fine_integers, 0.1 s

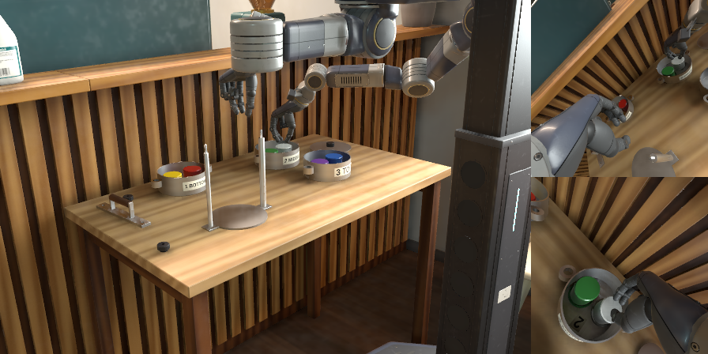R 635 28 74, 0 -1 -100, 93 37 0, 14, tips 15 34 123, 23 63 124, 6 63 124, -10 40 62, -21 39 56. L 400 321 256, 0 0 -100, -100 0 0, 25, tips 16 -27 125, 24 -67 126, 7 -67 125, -10 -40 66, -22 -39 60. Base. Camera -787 1049 579, 78 -52 -34, -56 -83 -2
63530,2849,7417,17572,25983,-62,1394,1539,3373,12296,2293,6275,12438,594,6260,12416,-982,3997,6151,-2063,3906,5571,40018,32080,25644,-22235,22124,-8,2471,1563,-2696,12451,2401,-6673,12565,650,-6660,12542,-994,-4026,6588,-2157,-3901,5971,0,0,0

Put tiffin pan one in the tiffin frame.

63500,2842,7647,17566,25961,-40,2439,1512,2715,12386,2382,6667,12529,595,6659,12516,-987,4005,6428,-2075,3906,5831,39864,32080,25703,-22228,22115,-25,2502,1534,-2616,12512,2403,-6668,12566,668,-6650,12546,-1025,-4026,6654,-2128,-3881,6031,-13,-16,1
